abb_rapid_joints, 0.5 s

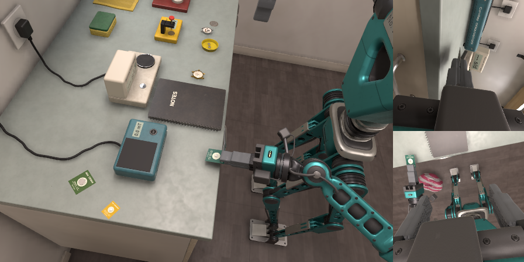R joints 132 5 -101 73 -49 97 -113, 408 26 336, 0 0 -100, 0 -100 0, 94. L joints -25 42 -13 136 -21 -36 144, 408 228 33, 95 -14 -29, 29 -4 96, 0. Torso joints 227. Camera 491 556 626, 0 -55 -83, -98 -15 9
T_ROB_R: MoveAbsJ [131.9,5.5,-100.5,73.3,-48.5,96.8,-113.5], vmax, fine, tool0;
T_ROB_R: g_MoveTo 94.0;
T_ROB_L: MoveAbsJ [-25.2,42.2,-12.8,136.2,-20.6,-36.0,143.9], vmax, fine, tool0;
T_ROB_L: g_MoveTo 0.0;
Set_torso [227.1];

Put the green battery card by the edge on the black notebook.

T_ROB_R: MoveAbsJ [131.9,5.4,-100.5,73.3,-48.5,96.8,-113.5], vmax, fine, tool0;
T_ROB_L: MoveAbsJ [-19.4,45.5,-15.9,138.3,-13.8,-44.1,141.4], vmax, fine, tool0;
